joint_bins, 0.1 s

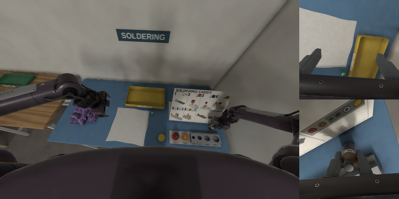R joints 59 63 -117 65 -34 7 -51, 371 -511 44, 0 1 -100, -48 -88 -1, 28. L joints 88 72 -103 129 -66 -27 52, 419 258 307, 34 0 -94, 94 0 34, 110. Torso joints 944. Base. Head 0 57. Camera 125 -1 842, 54 0 -84, 0 -100 0

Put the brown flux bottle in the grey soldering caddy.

132 133 128 135 124 126 127 0 128 128 128 128 128 128 128 255 128 128 128 128 128 128
